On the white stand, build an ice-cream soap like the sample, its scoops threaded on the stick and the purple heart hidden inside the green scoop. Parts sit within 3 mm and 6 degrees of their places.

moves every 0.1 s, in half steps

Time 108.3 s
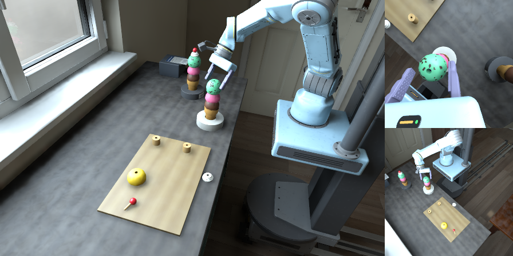C537 R518611475457585470439497579072e576531428

R518454476500510500500
R512468442499518497494
R509484415499522497500
R505496406499526497496
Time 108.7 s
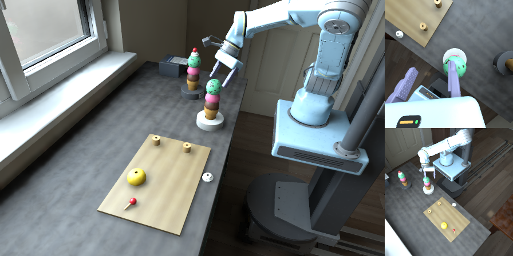C537 R521606462455586476451499587064e589532416

R503502398499528497500
R503504398499526497497
R503504398498526496500e563590409
R503506398498528496496e562594420
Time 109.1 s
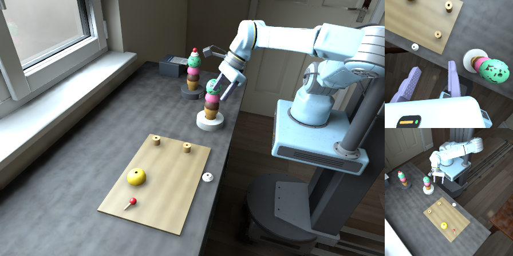C537 R521606440454587485470501595056e603550394

R504508396499528497500
R506506404499526497500
R502504444498516499500e526564466
R501502482e499546481
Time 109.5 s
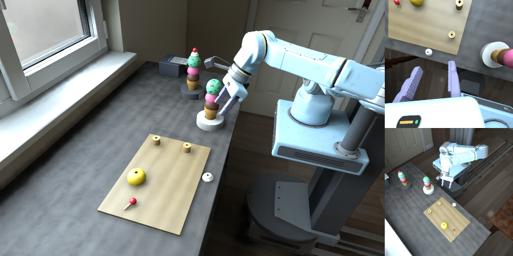C537 R522607424453588492485501599054e614568382

Re488534489
R500504488500502500497e494540487
R501516454499512497500e512562479
R502532423499518497495e520600472
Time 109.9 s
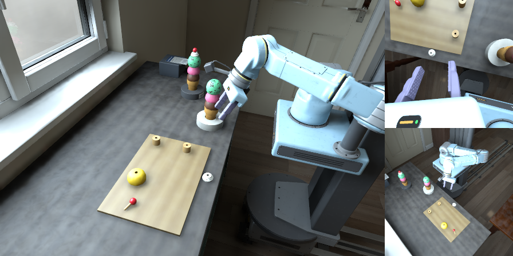C537 R522610417454588494491502600050e614578378

R504550420499516497500e511640472
R502566432499514497500e501650482
R501582450
R500590463e502628504
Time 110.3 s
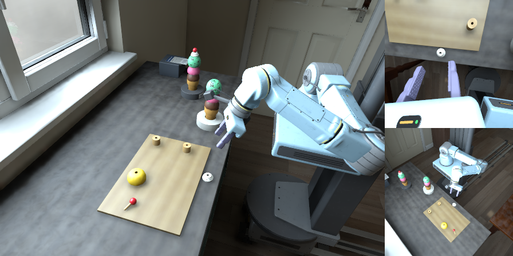C537 R522625403455589498499502600049e616607374

R498594471e498632512
R493596475e498618520
R492576486e502580517
R491556492e503542511
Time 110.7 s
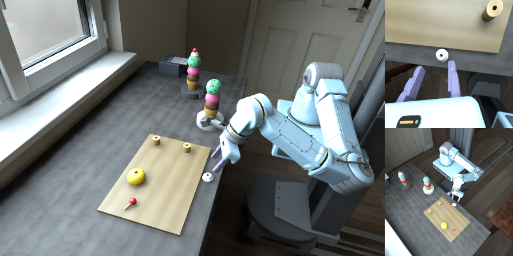C537 R521643399454589498500502600049e615632378

R495528497e502514504
Re503500499
hold
hold
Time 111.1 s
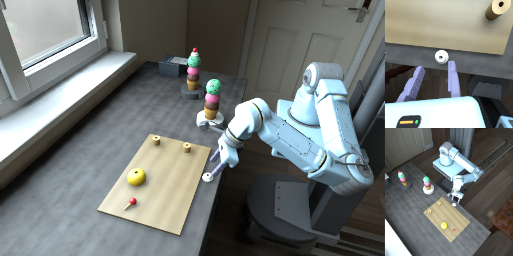C537 R520645398454589498499502600049e616633378

R492518502498502496500e494492499
R484536505497502494500e490486497
R480544503498502495500e492490498
R485542498499502497491e494490499
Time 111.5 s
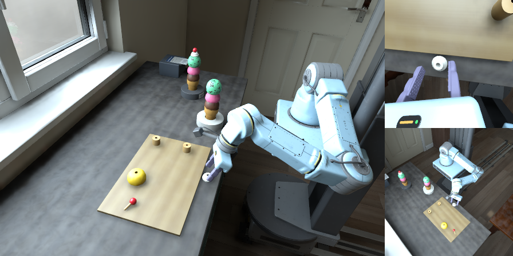C537 R517653399458591497501504600049e614632378

R489532491e501494498
R494520487e503498499
R498510492e503498499
R499502497e500498500
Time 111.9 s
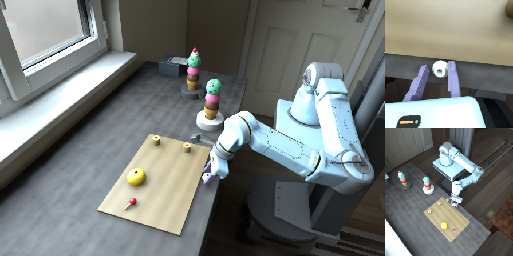C537 R516657397458591497501504600040e615631378

hold
R500500500500498500489
hold
hold
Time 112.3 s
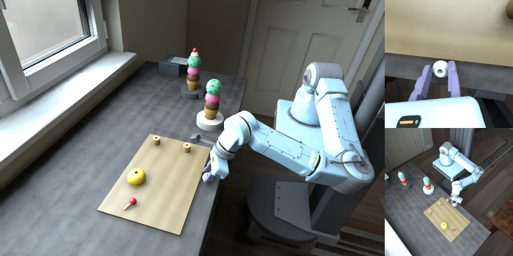C537 R516657397458591497500504600033e615630378

hold
hold
R500500500500502500496
hold
hold
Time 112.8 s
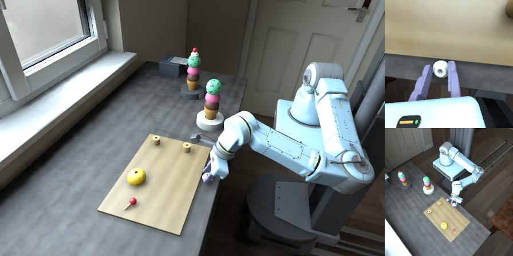C537 R516657397458591497501504600033e615631378

R501476510e501454489
R502452522500498500500e497424485
R505438544
R506436566502498501500
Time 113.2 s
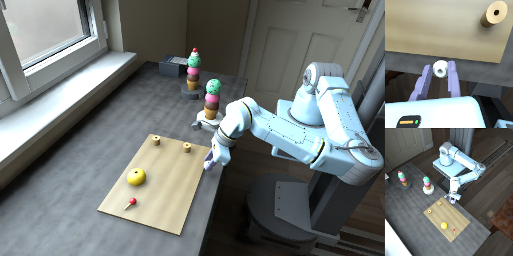C537 R517647404458591496500504600033e614618375

R510434579
R512434585502498501500
R510434588503498502500
R509436590502498501500e465418510
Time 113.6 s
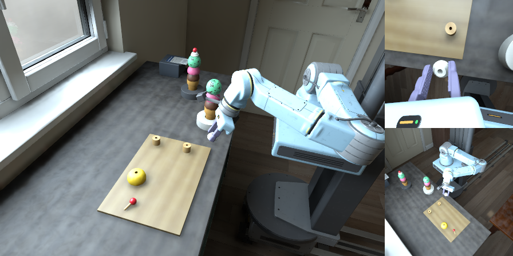C537 R519632423456590497498503600033e608600376

R509436590502498501500e458416517
R510434591502498501500e458408525
R511434589502498501500e460406530
R510434591502498501500e460404537
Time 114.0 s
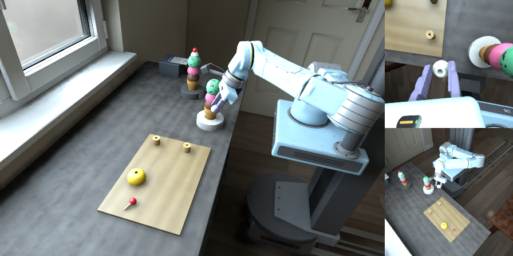C537 R522618443456590496496502600033e599580381

R510434588502498501500e461408545
R510440584502498501500
R507450568502498501500
R506464547
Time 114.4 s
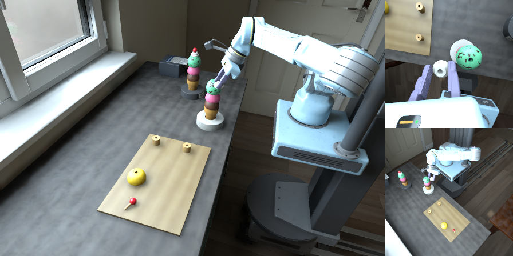C537 R524606459455589496494501600033e592561391

R503482523
hold
hold
hold
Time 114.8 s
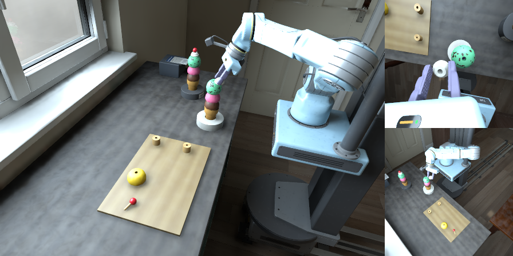C537 R524605461455589496494501600033e591558393

R493502528
R486506554
R485510556
R491514541
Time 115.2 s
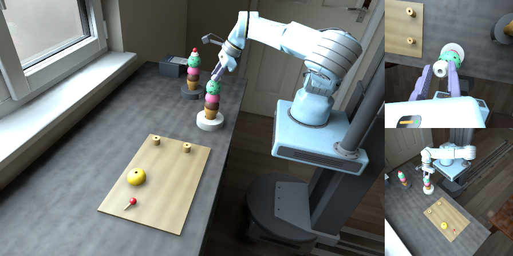C537 R522606471455589496494501600033e583555399

R494516522
R498514508
hold
hold
hold
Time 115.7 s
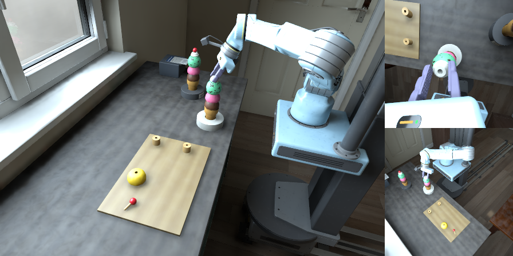C537 R522608473455589496494501600033e580555400

R500500500500500500510
R500500500500500500507
hold
hold
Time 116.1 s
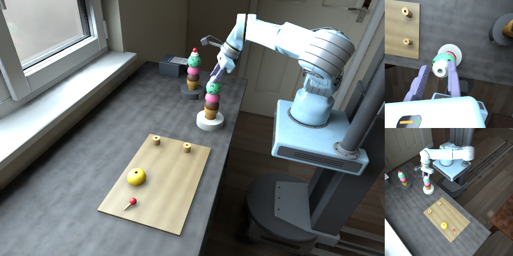C537 R521608473455589496494501600040e580555400

R501500503500500500508
R500498509
R499498511
hold
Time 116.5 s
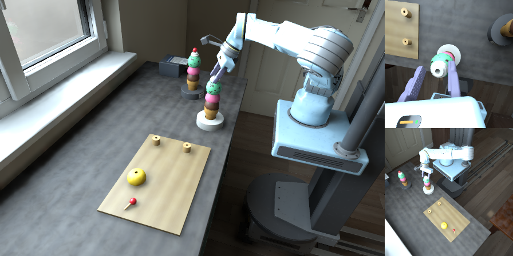C537 R521608474455589496494501600048e579555401

hold
hold
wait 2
R509474500
R514452496
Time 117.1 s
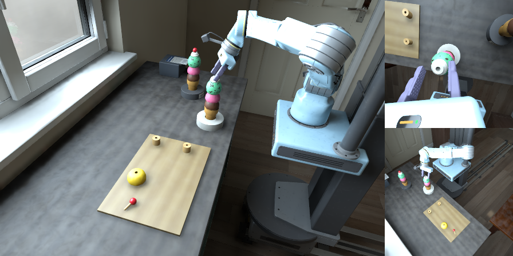C537 R523604474455589496494501600048e580553402

R502464469499494502500
R479490440498488503497
R464512422500486504500
R455524417500484504497
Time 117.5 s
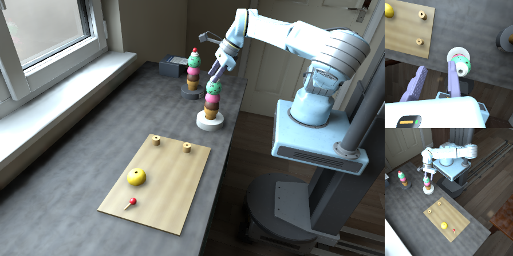C537 R517603461453588492486501599043e586554397

R452532415498484503500
R452536415498484503500
R453536413498484503500e501556470
R453534413498484503497e499556474
